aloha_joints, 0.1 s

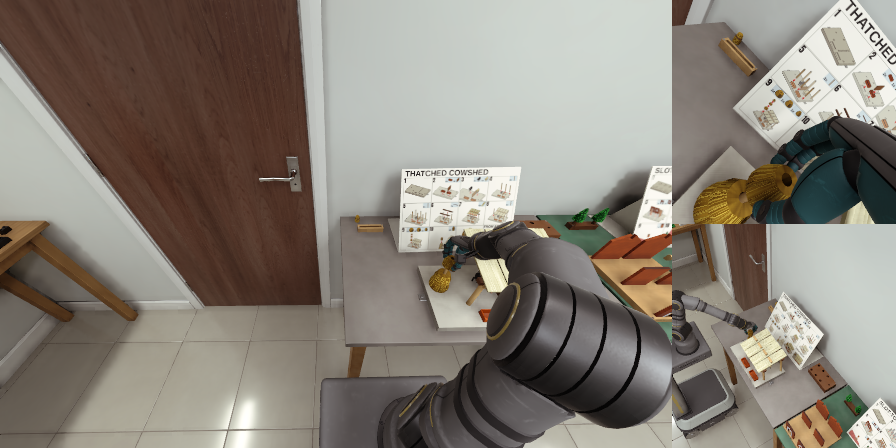R joints 53 3 17 119 37 35 -61, 425 -177 144, -3 3 -100, 100 -1 -3, 31, tips 13 17 104, 20 60 106, 5 61 105. Torso joints 485. Base. Camera 22 157 663, 74 -2 -68, -2 -100 0
[0.930, 0.045, 0.303, 2.073, 0.637, 0.614, -1.066, 0.38, 0.013, 0.017, 0.104, 0.020, 0.060, 0.106, 0.005, 0.061, 0.105, 0.485, 0.000, 0.000, 0.000]

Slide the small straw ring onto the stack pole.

[0.929, 0.063, 0.304, 2.092, 0.660, 0.583, -1.099, 0.20, 0.014, 0.030, 0.102, 0.019, 0.053, 0.104, 0.005, 0.054, 0.103, 0.485, 0.000, 0.000, 0.000]
